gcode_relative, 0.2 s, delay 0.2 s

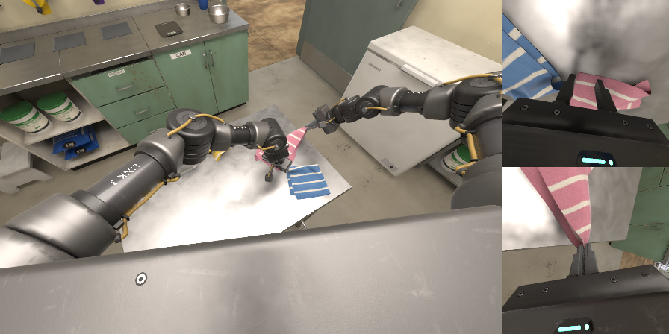R 644 -343 925, 42 41 -81, 58 56 59, 2. L 490 -175 857, 24 -22 -95, 68 73 0, 37. Base. Head -7 60. Camera 110 -7 1535, 50 -6 -87, -12 -99 0

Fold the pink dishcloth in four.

T1 G91 G1 X0.0 Y0.0 Z0.0 A0.0 B0.0 C0.0 S0.0
T2 G91 G1 X0.4 Y-0.8 Z-2.1
